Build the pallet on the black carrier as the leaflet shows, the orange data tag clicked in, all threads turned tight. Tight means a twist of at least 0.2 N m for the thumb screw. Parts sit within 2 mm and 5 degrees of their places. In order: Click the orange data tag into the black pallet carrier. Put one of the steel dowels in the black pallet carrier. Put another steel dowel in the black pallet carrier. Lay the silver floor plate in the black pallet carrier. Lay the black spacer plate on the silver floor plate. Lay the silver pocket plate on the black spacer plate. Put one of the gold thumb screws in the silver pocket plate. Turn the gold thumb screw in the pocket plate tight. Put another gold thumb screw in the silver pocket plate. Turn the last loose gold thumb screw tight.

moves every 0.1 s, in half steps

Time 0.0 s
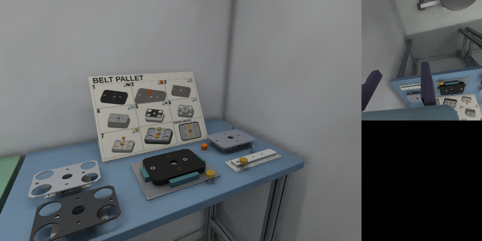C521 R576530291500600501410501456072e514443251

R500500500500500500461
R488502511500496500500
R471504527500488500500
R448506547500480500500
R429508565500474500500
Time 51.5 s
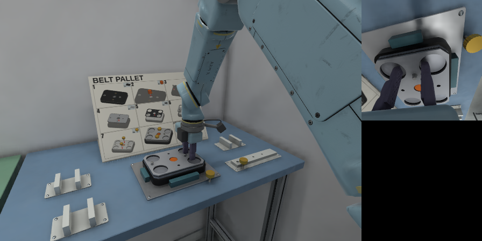C521 R511580383500600501544501410034e523473326

R523464499
R558462495
R590474494
R611486492
R620496491499498501500
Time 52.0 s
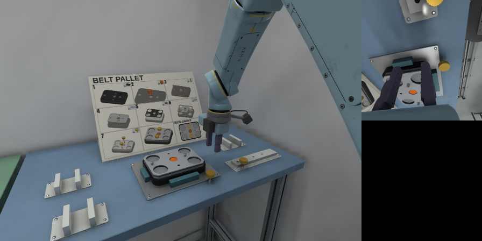C521 R533573382500600501544501410034e535467322

R616506493
R604516494
R575524494
R541526496
R518516497
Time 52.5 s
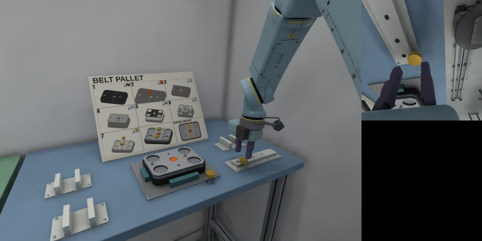C521 R553578380499600500545501411034e549468324

hold
hold
hold
R500508500
R500516497
R500526497
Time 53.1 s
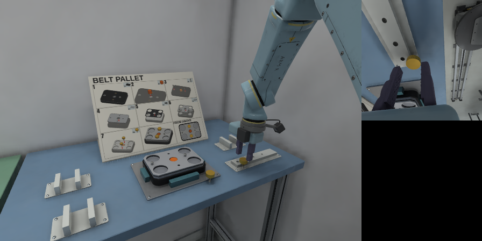C521 R554579380500600500545501411034e550468325

R500530500500500500495
R500520503
R498506506
hold
hold
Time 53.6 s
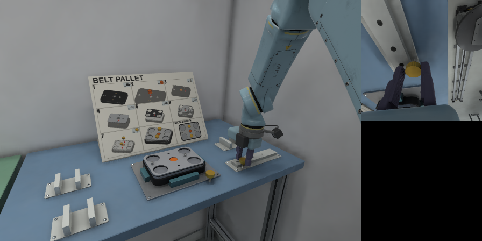C521 R553584380500600500545501411029e550471327

R500500500500500500471
hold
hold
hold
hold
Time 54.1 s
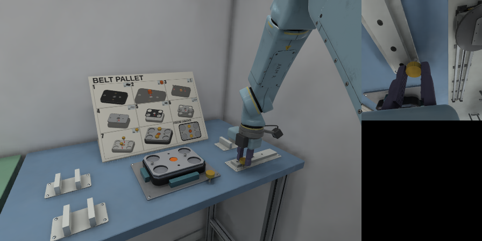C521 R553584380500600500545501411024e550471327

hold
R496478499500498500500
R484458497500492500500e484476478
R456448493500480500500
R426452488500466500500
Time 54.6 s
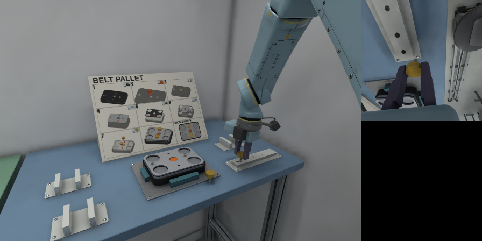C521 R549576379499600501551501414024e547467323

R404462482500456500500
R395474480500452500500
R391486481499450499500
R391492481500450500500
R397500481500454500500
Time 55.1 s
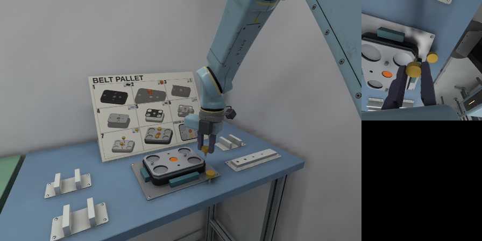C521 R520570375500600500584500446024e536463318

R408504483500460500500
R433508489500470500500
R457510491500480500500
R480506496
R493502499500498503500
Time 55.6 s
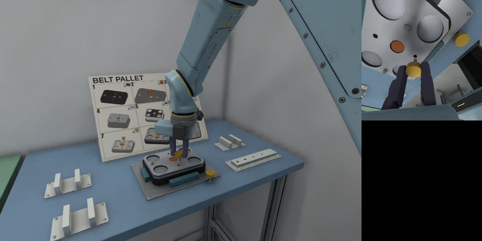C521 R504572371500600500595500468024e529465319

hold
R503500500500500500500
R500502500
R501506501
R501512501
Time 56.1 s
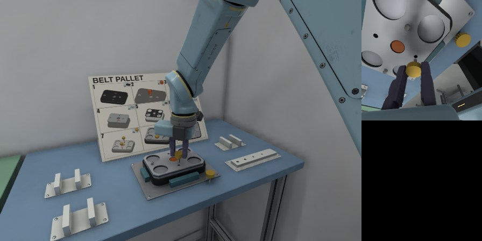C521 R504572372500600500595500469024e530465319

R501516501
R500518500
R500518500
R500516500e490508505
R500510500
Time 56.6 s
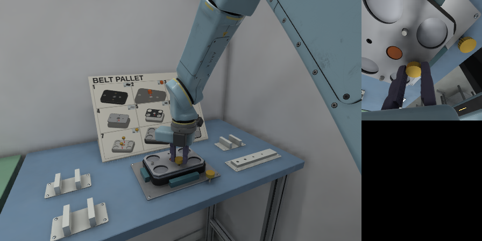C521 R504577372500600500595500468024e528467321

hold
hold
R497502495500550500500
R494502492500598500500
R491502492500614500500
